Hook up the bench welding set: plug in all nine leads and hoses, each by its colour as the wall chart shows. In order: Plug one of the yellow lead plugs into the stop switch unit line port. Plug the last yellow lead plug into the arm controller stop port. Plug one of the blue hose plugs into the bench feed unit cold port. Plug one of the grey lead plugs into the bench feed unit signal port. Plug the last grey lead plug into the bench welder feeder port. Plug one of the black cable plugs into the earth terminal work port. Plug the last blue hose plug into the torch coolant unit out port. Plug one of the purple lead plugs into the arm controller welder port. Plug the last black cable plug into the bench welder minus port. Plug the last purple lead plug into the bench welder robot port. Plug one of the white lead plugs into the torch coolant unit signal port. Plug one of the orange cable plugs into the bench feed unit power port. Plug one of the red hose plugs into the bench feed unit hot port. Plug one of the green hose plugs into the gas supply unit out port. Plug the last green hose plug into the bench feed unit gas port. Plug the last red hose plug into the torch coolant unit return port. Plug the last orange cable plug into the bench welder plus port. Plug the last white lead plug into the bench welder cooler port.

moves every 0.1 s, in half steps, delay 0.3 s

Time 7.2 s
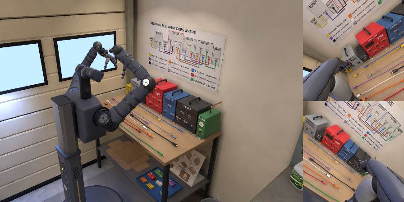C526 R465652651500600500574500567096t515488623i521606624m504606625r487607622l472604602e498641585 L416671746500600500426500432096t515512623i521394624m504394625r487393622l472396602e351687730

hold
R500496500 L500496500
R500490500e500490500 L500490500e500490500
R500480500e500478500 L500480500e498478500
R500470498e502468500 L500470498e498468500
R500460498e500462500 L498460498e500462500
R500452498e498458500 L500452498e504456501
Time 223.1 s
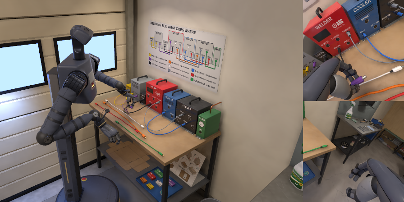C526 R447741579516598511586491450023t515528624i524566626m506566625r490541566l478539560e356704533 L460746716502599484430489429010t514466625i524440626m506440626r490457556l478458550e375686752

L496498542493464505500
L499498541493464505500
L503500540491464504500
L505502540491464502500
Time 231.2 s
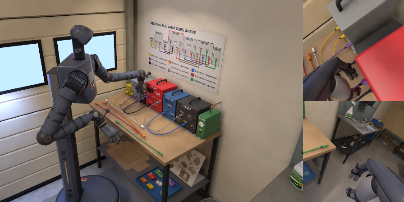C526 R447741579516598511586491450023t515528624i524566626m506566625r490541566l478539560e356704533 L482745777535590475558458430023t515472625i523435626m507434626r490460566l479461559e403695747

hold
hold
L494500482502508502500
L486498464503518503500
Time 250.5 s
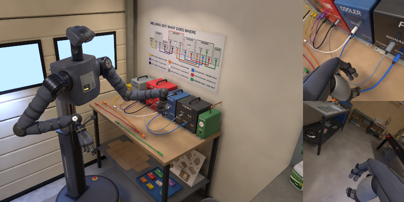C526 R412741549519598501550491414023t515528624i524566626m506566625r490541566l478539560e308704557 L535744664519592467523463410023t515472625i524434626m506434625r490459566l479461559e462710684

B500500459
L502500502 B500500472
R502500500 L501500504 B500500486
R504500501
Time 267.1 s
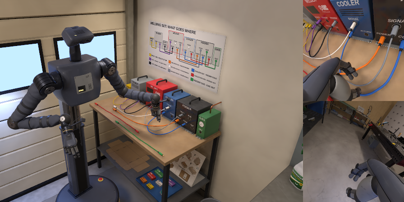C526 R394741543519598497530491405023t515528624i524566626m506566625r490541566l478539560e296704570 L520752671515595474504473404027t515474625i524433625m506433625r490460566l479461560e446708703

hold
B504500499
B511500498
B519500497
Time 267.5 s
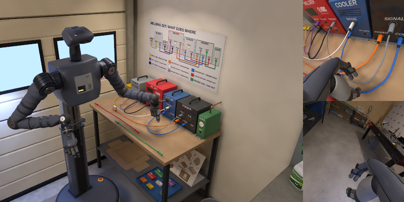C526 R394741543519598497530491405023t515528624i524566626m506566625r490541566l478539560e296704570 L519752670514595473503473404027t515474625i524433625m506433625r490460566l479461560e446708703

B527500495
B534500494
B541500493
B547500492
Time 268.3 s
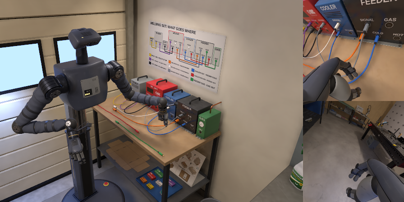C526 R410741526519598496527491404023t515528624i524566626m506566625r490541566l478539560e315704554 L538752649514595473500472404027t515474625i524433625m506433625r490460566l479461560e469708681

B568499490
B569499490
B570499490
B570499490
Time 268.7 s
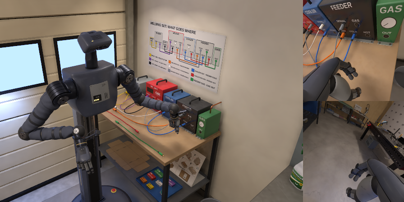C526 R427741505519598496524491403023t515528624i524566626m506566625r490541566l478539560e333704536 L560752625513595472497473404027t515474625i524433625m506433625r490460566l479461560e492708658

B569500490
B567500490
B564499489
B560499489
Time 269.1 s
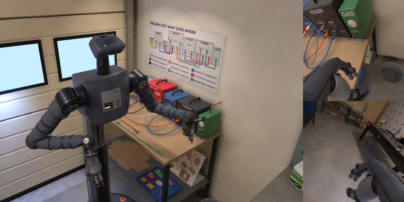C526 R445741482518598495521491403023t515528624i524566626m506566625r490541566l478539560e353704516 L582752597512595472494473404027t515474625i524433625m506433625r490460566l479461560e515708634

L498498502 B555500492
B550500493
B544500492
B538500493
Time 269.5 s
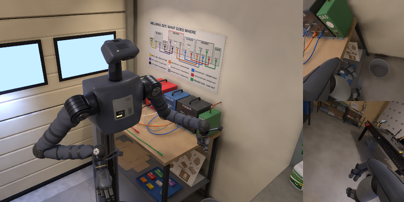C526 R461741461518598495518491402023t515528624i524566626m506566625r490541566l478539560e369704498 L601752572511595472491473404027t515474625i524433625m506433625r490460566l479461560e535708611

B531500495
B524500496
B516500497
B508500499
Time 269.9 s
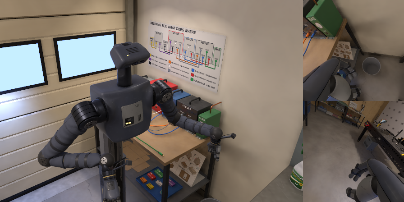C526 R471741446518598495516492402023t515528624i524566626m506566625r490541566l478539560e379704487 L614752555510595472489473404027t515474625i524433625m506433625r490460566l479461560e547708596

B502500502
B499500510
B499500519
B500500529
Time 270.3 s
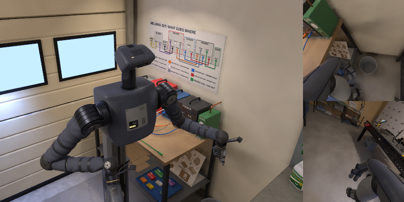C526 R475741442518598494516492402023t515528624i524566626m506566625r490541566l478539560e382704484 L617752549510595472488473404027t515474625i524433625m506433625r490460566l479461560e550708592

L502502500 B500500538
B500500546
R502500502 L499500504 B500500553
B500500560
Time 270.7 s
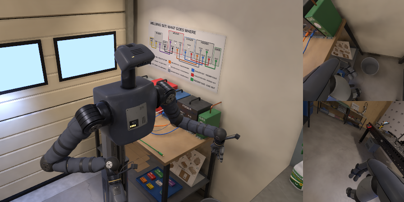C526 R480741443519598495522491403023t515528624i524566626m506566625r490541566l478539560e386704477 L615752559512595472495473404027t515474625i524433625m506433625r490460566l479461560e544708599

B500500566
B500500571
B500500575
B500500577
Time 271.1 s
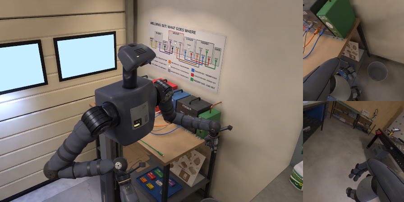C526 R495741446519598499538491408023t515528624i524566626m506566625r490541566l478539560e397705463 L608752585517595475511473404027t515474625i524433625m506433625r490460566l479461560e530707612

B500500579
R500500500 L498500502 B500500580
Le501494506 B500500580
B500500578
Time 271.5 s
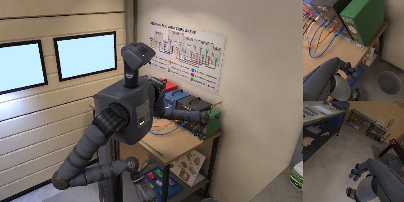C526 R513741455519598503558491419023t515528624i524566626m506566625r490541566l478539560e415705449 L592752615522595479533473410027t515474625i524433625m506433625r490460566l479461560e509707624

B500500576
B500500572
B500500567
L500498498 B500500560
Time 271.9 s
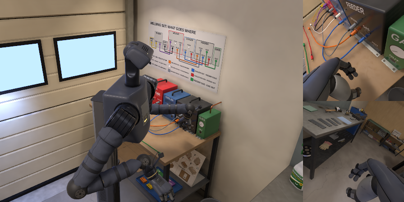C526 R530741468517598507576491436023t515528624i524566626m506566625r490541566l478539560e436705438 L567752643527595485554473420027t515474625i524433625m506433625r490460566l479461560e485707633

B500500554
L502500498 B500500547
B500500539
B500500529
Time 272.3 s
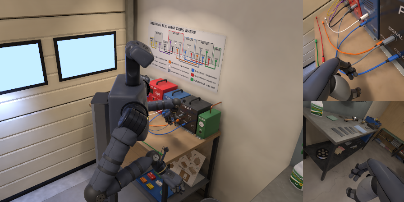C526 R541741482516598511587491452023t515528624i524566626m506566625r490541566l478539560e453705434 L543752660529595491568472432027t515474625i524433625m506433625r490460566l479461560e466707634

R498500498 B500500520
B500500511
L502498498
hold
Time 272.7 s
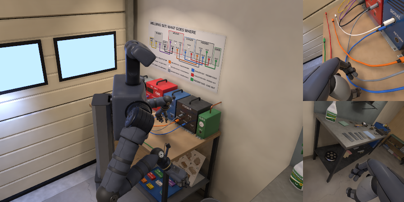C526 R546741490514598512592491462023t515528624i524566626m506566625r490541566l478539560e463704433 L528752668530595494575472440027t515474625i524433625m506433625r490460566l479461560e456707633

hold
hold
L483502504502516500500t500498500i500502500m500502500
L466506506503530503500t500494499r500500499
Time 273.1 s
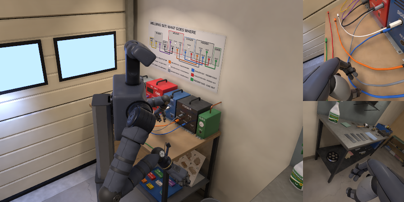C526 R546741491514598513593491463023t515528624i524566626m506566625r490541566l478539560e463704433 L527752669530595494576473441027t515474625i524433625m506433625r490460566l479461560e455707633

L457506507505534503500t500498500i500501500m500500501r499500500
L459506509506536501500m500500501
L461506509506536501500m500501500
L461506508506536501500t500501500m500501499e440458503
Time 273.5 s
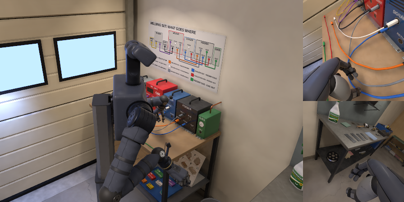C526 R546741491514598513593491463023t515528624i524566626m506566625r490541566l478539560e463704433 L522753669528596492567475430022t515471624i524434625m506434625r490460566l479461560e447703634

L461506508506534499500e440456501
L459506507506534499500r501500500e443456497
L459506507506534499500
L459506507506536499500
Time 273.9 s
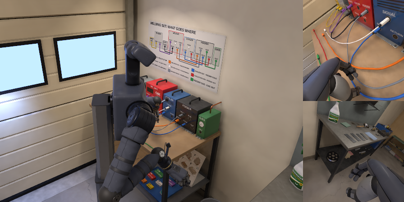C526 R546741491514598513593491463023t515528624i524566626m506566625r490541566l478539560e463704433 L514754671524596489545479413022t515472624i524434625m506435625r490460566l478461560e434694635

L459508507506536499500
L461506508506534499500e455464480
L461506508507534497500e458476468
L459508507507536497500e461480462
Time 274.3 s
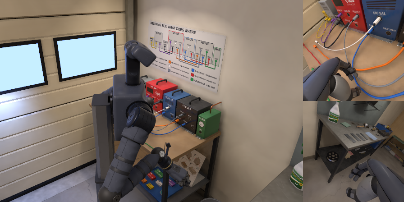C526 R546741491514598513593491463023t515528624i524566626m506566625r490541566l478539560e463704433 L505756673521597487520483404023t515472624i524434625m506435625r490460566l479461560e422684633

L459508507505536497500e465478465
L459506507505534497500e469474472
L459506507505534497500e471468481
L461506508505534497500e476464490
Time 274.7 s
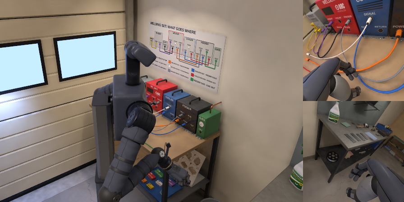C526 R546741491514598513593491463023t515528624i524566626m506566625r490541566l478539560e463704433 L496757674518597486493487401023t515472624i524434625m506435625r491460566l479461560e414679626

L459508507505534495500e480480481
L459508507505536495500e483498467
L459506507505536495500e487506466
L461506508505536495500e491506475
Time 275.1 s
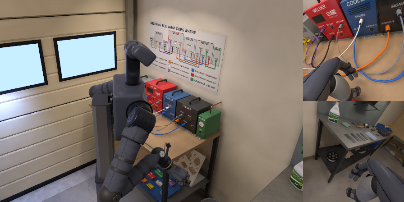C526 R546741491514598513593491463023t515528624i524566626m506566625r490541566l478539560e463704433 L488758676517597485470490405023t515472624i524434625m506435625r491460566l479461560e410673624

L461506508503534497500e495504485
L461506508503534497500e498502491
L461506508503536495500e503516486
L463506508503534495500e509536479
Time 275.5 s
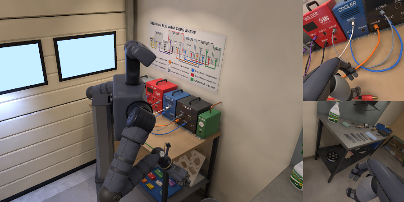C526 R546741491514598513593491463023t515528624i524566626m506566625r490541566l478539560e463704433 L478760678516597484443496418023t515472624i524434625m506435625r491460566l479461560e406674617

R500500500 L479504503501524494500
L494500499500510498500
hold
hold
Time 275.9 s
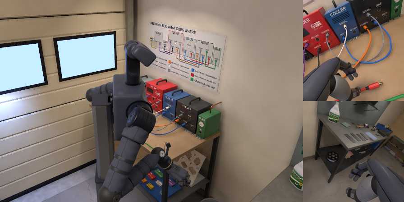C526 R546741491514598513593491463023t515528624i524566626m506566625r490541566l478539560e463705433 L470762680516597482425500434023t515472624i524434625m506435625r491460566l479461560e408679614

L523524470508504502500e510534465
L541546446514508503500e523568434
L535560457512506503500e537580437
L517564479e541566464
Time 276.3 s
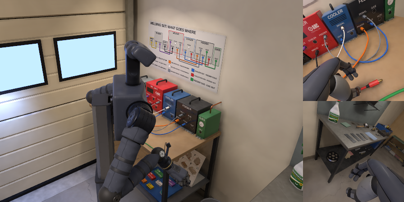C526 R546741491514598513593491463023t515528624i524566626m506566625r490541566l478539560e463704433 L470762679515597482423500436023t515472624i524434625m506435625r491460566l479461560e408682611

L505556495e532542487
L500540502500502500500
L498522502
hold
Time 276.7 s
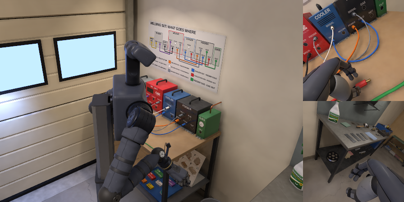C526 R546741491514598513593491463023t515528624i524566626m506566625r490541566l478539560e463704433 L476775671513598488421503439023t515472624i524434625m506435625r491460566l479461560e416695602

hold
Lm500500501
Lt500497500i500504500m500503501
Lt500496500i500505500m500504500
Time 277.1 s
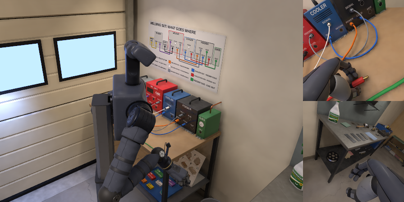C526 R546741491514598513593491463023t515528624i524566626m506566625r490541566l478539560e463704433 L476778671513598488420504440022t515471624i524434625m506434625r491460566l479461560e417697602

Lt500495500i500505500m500505500
Lt500496500i500505500m500505500
Lt500496500i500505500m500504501
Lt500501500i500501500m500504501
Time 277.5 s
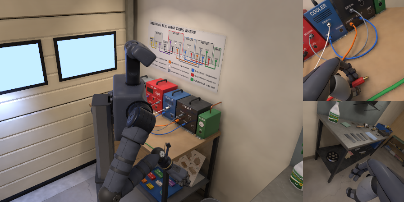C526 R546741491514598513593491463023t515528624i524566626m506566625r490541566l478539560e463704433 L476778672513598489420504440016t515469624i524438625m506437625r491460566l479461560e417697602

Lt500493498i499503499m500502499r500500499l500500499
Lt501485495i499507497m499504497r500500497l501500497
Lt502478492i498510496m499507496
Lt502480493r500500497l501499497
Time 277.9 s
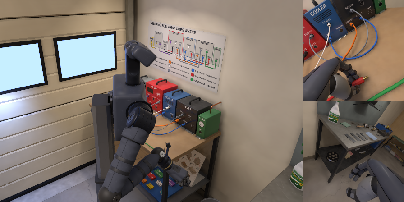C526 R546741491514598513592491463023t515528624i524566626m506566625r490541566l478539560e463704433 L476778672514598489420504440013t515469625i524441626m506441625r491460566l479461560e417697602

Lm500508497r499500497l501500497
Ll500500498
Lr500500497l500500498
L500502500
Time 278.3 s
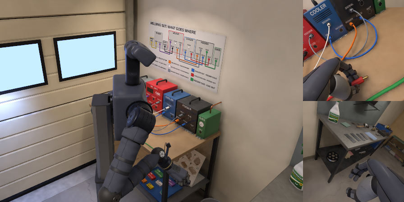C526 R546741491514598513593491463023t515528624i524566626m506566625r490541566l478539560e463704433 L476779671513598488420504440010t515466624i523441625m506441624r491460562l479461556e417697602

L500484500r500499497l500499498
L502464498500498500500
L516440502500494502500t502487496i499507498m499505498r500499498l500499498
L537426500498490502500r500499498
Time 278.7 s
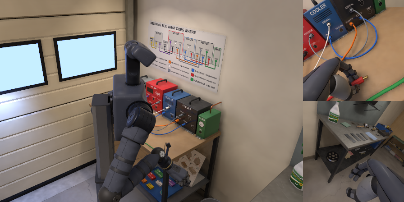C526 R546741491514598513593491463023t515528624i524566626m506566625r490541566l478539560e463704433 L476777671513598488420503440010t515466624i523441625m506441624r490460559l479460553e416696602

L563428502495486503500t502486496m500506498l500499499
L582438502495480505500t502484495i499509497m500507497r499499499e518518510
L590446502495474505500t502482494m500508497r499498499e540544505
L590452502495470505500t502481493i498510496m499509496e554556508
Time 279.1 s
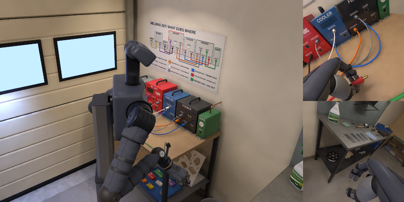C526 R546741491514598513592491463023t515528624i524566626m506566625r490541566l478539560e463704433 L484763671512598488425501434010t515466624i524441626m506441625r490459556l478459551e413691604

L586460501492468506500e565560511
L580470498492466506500e575560513
L575480495491464504500e577554512
L571488494491464504500
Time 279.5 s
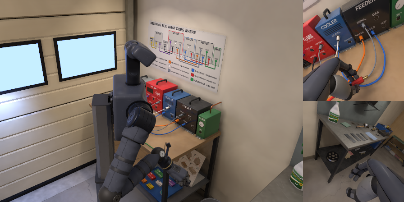C526 R546741491514598513592491463023t515528624i524566626m506566625r490541566l478539560e463704433 L503753672511598485441495420010t515466624i524442625m506441625r490457556l478459551e424703605

L567492493491466504500
L564494490491466504500t502487496i499507498m500506497
L558498489491466504500
L556500490491466504500
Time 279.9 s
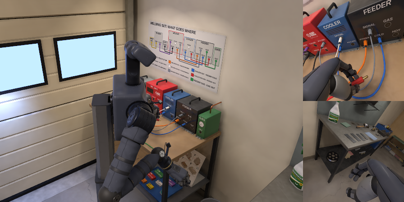C526 R546741491514598513592491463023t515528624i524566626m506566625r490541566l478539560e463705433 L519749670513598482465487407010t515466624i524442625m506441625r490457556l478459551e442713607

L556502490489466502500
L556502490489466502500
L552504487489466502500
L552506487490466500500e563506504
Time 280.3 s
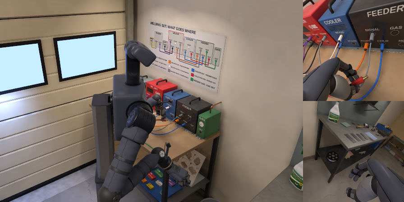C526 R546741491514598513592491463023t515528624i524566626m506566625r490541566l478539560e463705433 L530749668515597479487481403010t515466624i524441626m506441625r490457556l478459551e455718608

L552508487490464500500e552500514
L552508489490464498500e555498511
L554510490490466498500e551496512
L554512488490466498500e554496508
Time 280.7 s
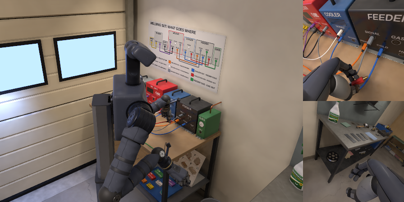C526 R546741491514598513593491463023t515528624i524566626m506566625r490541566l478539560e463704433 L544750665522594476517472406010t515466624i524441625m506441625r490457556l478459551e474721608

L554516490491466496500e555496502
L556522488491466496500e550492505
L560536491493466496500e550490505
L561552493493470494500t503485495i498508497m499508496e547490509
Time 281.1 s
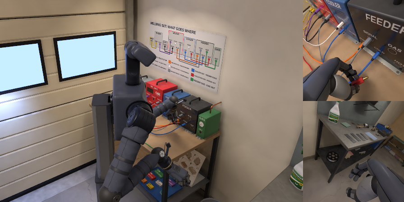C526 R546741491514598513592491463023t515528624i524566626m506566625r490541566l478539560e463704433 L555753663530592476537465414010t514466624i524442625m506440625r490457556l478459551e483721610

L556566496493478494500t503486495i498507497e541490507
L545568500497484497500t504484495i498508497e538490503
L525544500t504482494i499509497m500509496
L506514499t504481493
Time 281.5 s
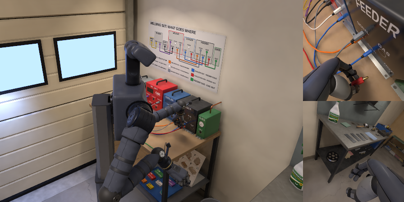C526 R546741491514598513592491463023t515528624i524566626m506566625r490541566l478539560e463704433 L568762661538590478555459427010t514466624i523442625m506441625r490457556l478459551e494719611

Lt503484495i499508497m500508497
Lt503487496i499507498m499506498
Lm499506497
hold
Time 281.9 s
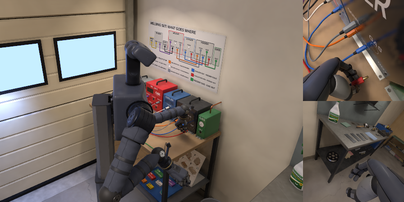C526 R546741491514598513593491463023t515528624i524566626m506566625r490541566l478539560e463704433 L573770661540589479558458430010t515466624i524442625m507441625r490457556l478459551e499717611

Lm500507497
hold
hold
hold
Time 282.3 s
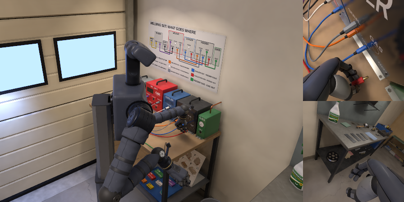C526 R546741491514598513593491463023t515528624i524566626m506566625r490541566l478539560e463704433 L573770661540589479558458430010t515466624i524441626m506441625r490457556l478459551e499717611

hold
hold
hold
hold
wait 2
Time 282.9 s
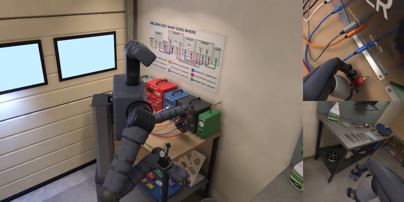C526 R546741491514598513593491463023t515528624i524566626m506566625r490541566l478539560e463704433 L573770661540589479558458430010t515466624i524441626m507441625r490457556l478459551e499717611

hold
hold
hold
hold
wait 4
